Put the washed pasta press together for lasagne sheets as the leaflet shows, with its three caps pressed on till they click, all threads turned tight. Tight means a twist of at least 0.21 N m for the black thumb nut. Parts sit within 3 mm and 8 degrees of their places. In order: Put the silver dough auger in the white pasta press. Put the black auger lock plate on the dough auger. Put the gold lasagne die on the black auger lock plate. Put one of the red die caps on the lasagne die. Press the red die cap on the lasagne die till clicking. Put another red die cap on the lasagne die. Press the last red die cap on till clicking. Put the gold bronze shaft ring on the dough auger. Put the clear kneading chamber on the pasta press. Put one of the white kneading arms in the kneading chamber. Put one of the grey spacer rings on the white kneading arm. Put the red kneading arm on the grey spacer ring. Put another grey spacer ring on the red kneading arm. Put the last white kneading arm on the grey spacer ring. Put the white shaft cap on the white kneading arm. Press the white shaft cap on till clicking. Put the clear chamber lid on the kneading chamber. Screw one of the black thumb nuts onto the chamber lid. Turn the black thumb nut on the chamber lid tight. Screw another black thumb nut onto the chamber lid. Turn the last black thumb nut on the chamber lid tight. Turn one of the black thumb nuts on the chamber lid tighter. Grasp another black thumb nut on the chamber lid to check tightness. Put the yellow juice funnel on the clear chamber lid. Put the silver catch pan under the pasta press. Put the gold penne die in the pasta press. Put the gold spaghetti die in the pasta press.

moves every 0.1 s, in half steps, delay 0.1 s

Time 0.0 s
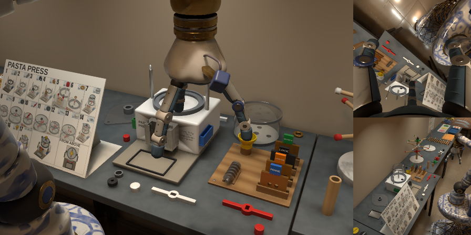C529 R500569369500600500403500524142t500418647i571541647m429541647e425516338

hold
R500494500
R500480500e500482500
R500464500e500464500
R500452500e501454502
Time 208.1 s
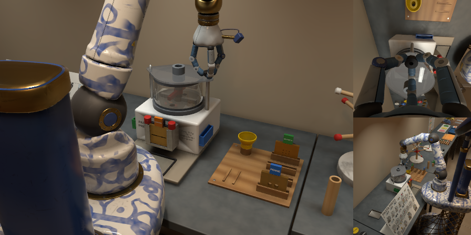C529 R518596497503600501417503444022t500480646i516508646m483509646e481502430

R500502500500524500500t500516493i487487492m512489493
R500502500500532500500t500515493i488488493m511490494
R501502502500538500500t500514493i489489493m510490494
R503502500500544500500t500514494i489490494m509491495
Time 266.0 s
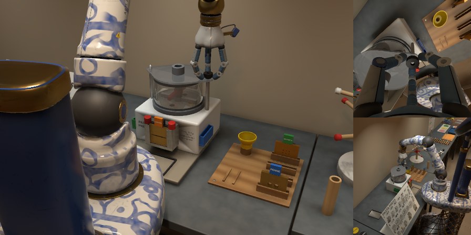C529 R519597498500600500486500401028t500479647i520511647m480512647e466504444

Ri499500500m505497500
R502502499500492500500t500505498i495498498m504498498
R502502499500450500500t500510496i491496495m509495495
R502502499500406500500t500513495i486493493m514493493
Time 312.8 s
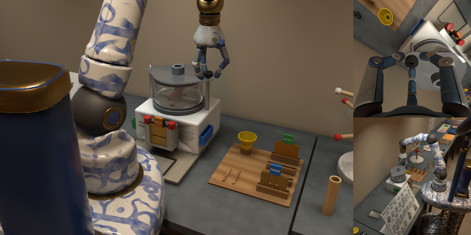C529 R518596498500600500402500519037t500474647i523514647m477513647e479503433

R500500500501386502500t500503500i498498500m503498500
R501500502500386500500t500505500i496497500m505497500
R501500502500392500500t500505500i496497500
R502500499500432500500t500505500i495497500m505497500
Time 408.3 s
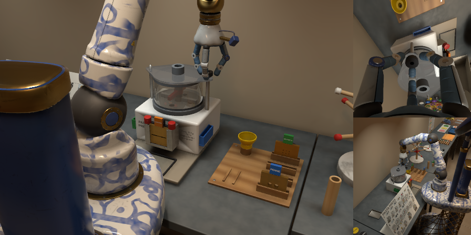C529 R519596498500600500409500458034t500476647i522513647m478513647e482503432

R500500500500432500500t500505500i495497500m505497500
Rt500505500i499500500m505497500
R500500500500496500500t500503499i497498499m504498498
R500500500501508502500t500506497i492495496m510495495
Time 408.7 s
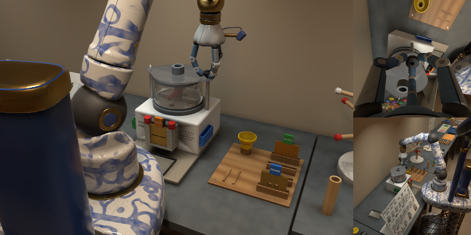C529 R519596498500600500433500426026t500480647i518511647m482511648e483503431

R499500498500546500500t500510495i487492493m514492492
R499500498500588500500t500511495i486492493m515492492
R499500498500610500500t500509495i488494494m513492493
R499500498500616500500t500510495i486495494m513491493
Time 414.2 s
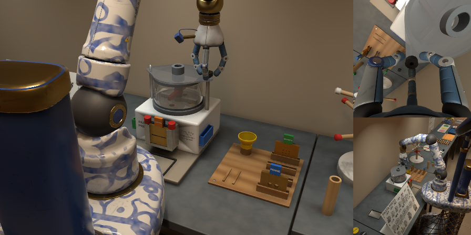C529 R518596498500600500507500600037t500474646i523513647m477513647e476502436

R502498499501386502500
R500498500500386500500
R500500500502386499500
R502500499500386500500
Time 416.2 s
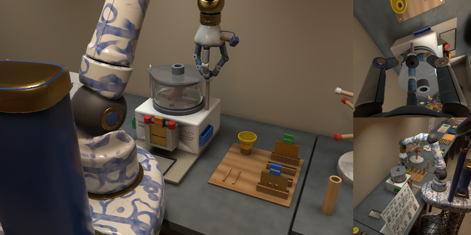C529 R519596498500600500400500500023t500480646i517509646m483509646e480502433

R497500500500616500500t500510496i486494493
R497500500498616501500
R497500500498614501500
R498500501497616500500
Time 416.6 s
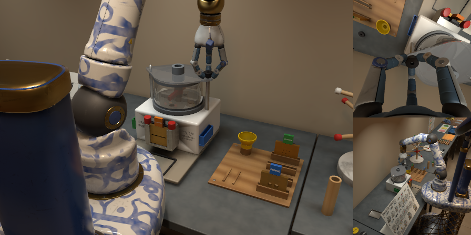C529 R519596498500600500433500574023t500480646i517509646m482509646e477502434

R498500501499614498500
R498500501500614500500
R498500501500614500500
R498500501500614500500
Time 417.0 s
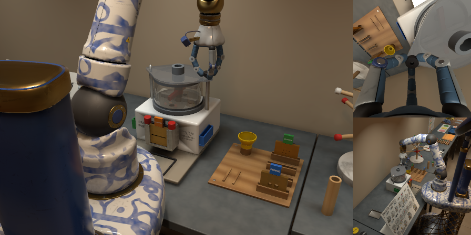C529 R519596498500600500498500600023t500480646i517509646m482509646e475502436

R497500502500616500500
R498500501500614500500
R500500503498614501500
R500500503500614500500
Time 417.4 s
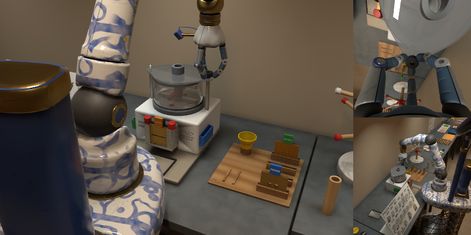C529 R519596498500600500579500561023t500480646i517509646m482509646e472502438

R500500503500616500500
R500500503500614500500
R500500503500614500500
R501500502500614500500
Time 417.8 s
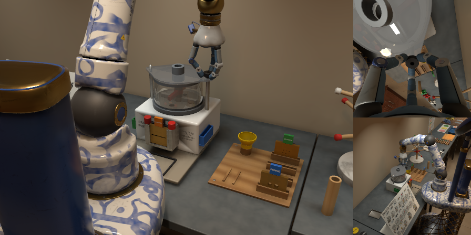C529 R519596498500600500598500483023t500481646i517510646m482509646e470503440

R501500502499616498500e494502505
R501500502499614498500
R501500502500614500500
R501500502500614500500
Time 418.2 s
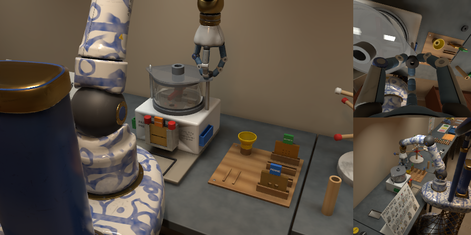C529 R519596498500600500562500421023t500481646i517510646m482509646e469503441

R501500502500614500500
R500500500499608498500
R500500500499570498500
R500500500500526500500
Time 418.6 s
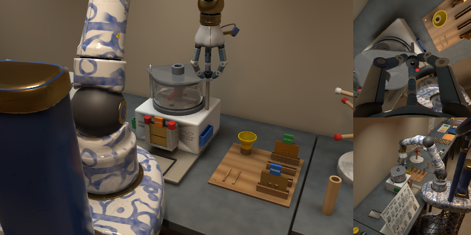C529 R519596498500600500485500401023t500481646i517510646m483509646e466503443

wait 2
Rt500507497i489494495m511495495
Rt500502499i496498499m504498499
Rt500499500i501500500m499500500
R500500500500492500500t500499500i501501500m499501500
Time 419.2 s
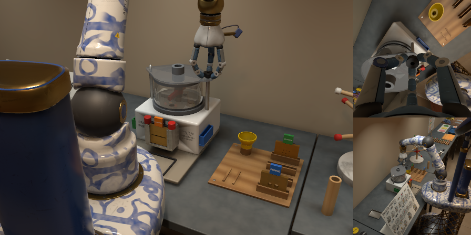C529 R519596498500600500474500403025t500480646i518510647m482510647e466503443

R501500502500454500500t500498500i501501500m499501500
R501500502500412500500t500498500i502501500m498501500
R502500499500390500500t500496500i504502500m496503500
R500500500500388500500t500496500
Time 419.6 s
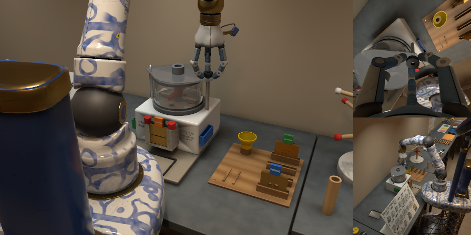C529 R519596498500600500517500401030t500478646i520512647m479511647e468503442

R500500500500386500500
R500498500501386502500
R500498500501386502500
R498500501503384500500
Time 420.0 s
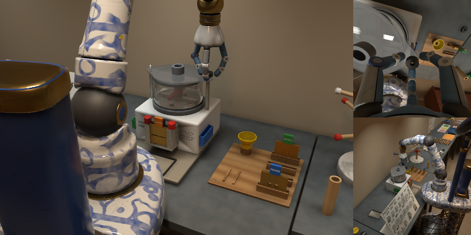C529 R519596498500600500577500437037t500474646i523513647m477513647e469503441

R498500501503384500500
R499500498500386500500
R499500498500386500500
R499500498500386500500
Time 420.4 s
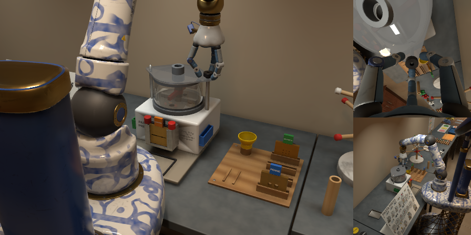C529 R518596498500600500597500525037t500474646i523513647m477513647e472502438

R500498500500386500500
R500498500500386500500
R500500500501384502500
R500500497501384502500
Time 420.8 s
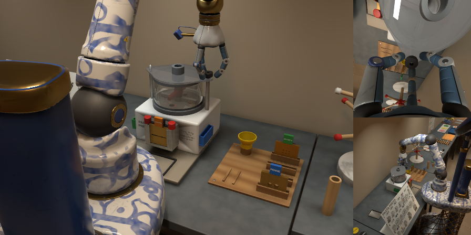C529 R518596498500600500557500583037t500474646i523513647m477513647e474502437

R500500497500386500500
R500500500500386500500
R500500500500386500500
R500500500500384500500
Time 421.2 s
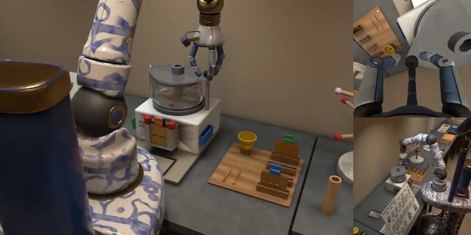C529 R518596498500600500477500597037t500474646i523513647m477513647e476502435

R502498499500384500500
R502498499500386500500
R502500499501386502500
R500500500501388502500
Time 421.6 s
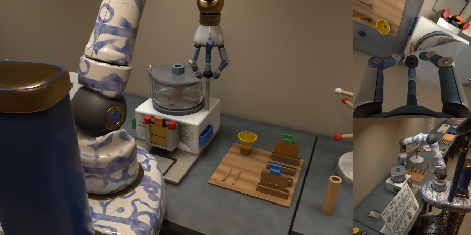C529 R519596498500600500408500539037t500474646i523513647m477513647e479503433

R501500502500386500500
R500500500502386499500t500502501i497498500m503498500
R500500500501386502500t500504501i495497500m505497500
R502500499500392500500t500505500m505497500
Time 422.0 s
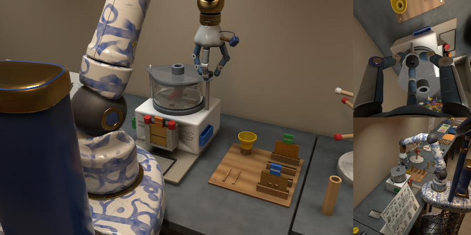C529 R519596498500600500405500468036t500475647i523513647m477513647e481503432

R501500502500432500500t500506500i495497500m505497500
Rt500506500i495497500m501500500
Rt500503499i499499499m501500499
R500500500500508500500t500504498i493496497m508496497
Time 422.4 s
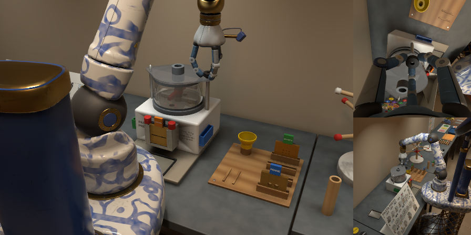C529 R519596498500600500433500425026t500481648i518511648m480511648e483503431

R499500498500546500500t500508496i488492494m514493494
R499500498500588500500t500511495i485490492m516491492
R500500500500610500500t500510495i486492493m513492493
R500498500500614500500t500511495i485492492m514491493
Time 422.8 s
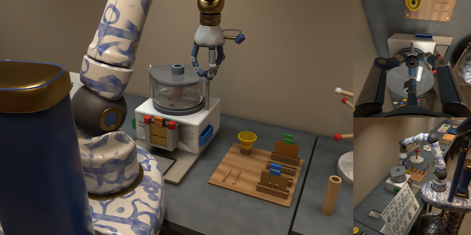C529 R519596498500600500413500450024t500481647i518510647m483510647e482503432

R499498498499616498500m513491493
R499498498499616498500
R497498500500614500500i485493492
R497498500500616500500
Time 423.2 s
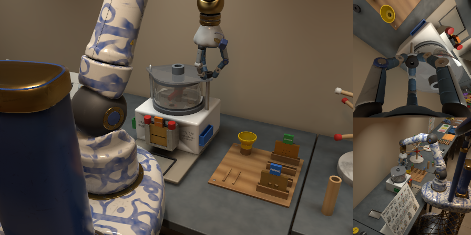C529 R519596498500600500408500540023t500481647i517510647m483510647e478502434

R498498501500614500500
R498498501500614500500
R498498501500614500500
R498500501498614501500
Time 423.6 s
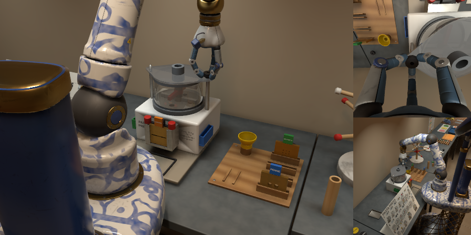C529 R519596498500600500459500591023t500481647i517510646m482510647e476502435

R498498501498614501500
R498498501500614500500
R498500501500614500500i487492493
R498498501500614500500
